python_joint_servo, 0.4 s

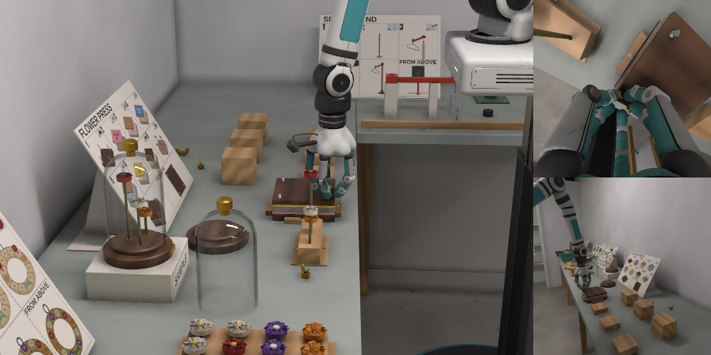R joints -27 44 121 0 15 138, 431 193 74, 0 0 -100, -35 -94 0, 23, tips 0 -20 147, 18 -6 146, 12 15 147, -11 15 146, -19 -6 146. Torso joints 864. Base. Camera 409 1856 730, 9 -93 -35, -100 -9 -1
arm.servo_j([-0.477, 0.770, 2.112, 0.001, 0.253, 2.409])
arm.gripper.move(0.023)
arm.move_thumb(0.000, -0.020, 0.147)
arm.move_index(0.018, -0.006, 0.146)
arm.move_middle(0.012, 0.015, 0.147)
arm.move_ring(-0.011, 0.015, 0.146)
arm.move_little(-0.019, -0.006, 0.146)
torso.move(0.864)
base.move(0.000, 0.000, 0.000)

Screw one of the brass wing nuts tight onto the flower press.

arm.servo_j([-0.473, 0.734, 2.127, 0.000, 0.277, 2.138])
arm.gripper.move(0.021)
arm.move_middle(0.008, 0.015, 0.146)
arm.move_little(-0.019, -0.006, 0.147)
